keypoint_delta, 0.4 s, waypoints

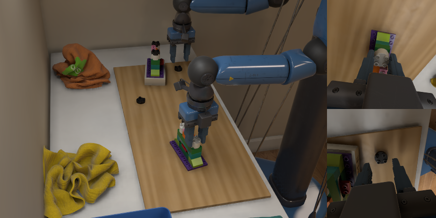R 88 762 1322, 0 100 0, 96 0 28, 43. L 114 729 819, 0 100 0, -92 0 -40, 30. Base. Camera 825, 2 61 79, 100 -4 0

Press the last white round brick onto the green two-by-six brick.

R497515499501501501501501501 L500500500527501512472501488 B500500500
